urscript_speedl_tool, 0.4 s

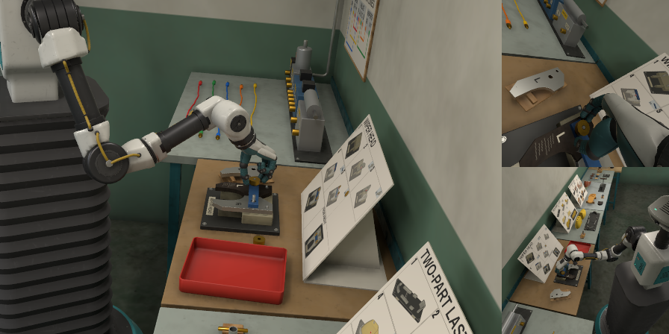R 69 684 1387, -1 100 1, 82 0 58, 37, tips 15 21 124, 24 73 125, 6 73 125, -10 40 64, -22 40 57. Base. Camera 764, 4 42 90, 100 -9 0

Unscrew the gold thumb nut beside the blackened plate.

speedl(in_tool([-0.002, 0.000, 0.000, 0.00, -0.01, 1.96]), a=5)
rq_move(156)
set_thumb([0.000, 0.000, 0.000])
set_index([0.000, 0.000, 0.000])
set_middle([0.000, 0.000, 0.000])
set_ring([0.001, -0.001, 0.006])
set_little([0.000, 0.000, 0.004])
set_base([0.000, 0.000, 0.000])
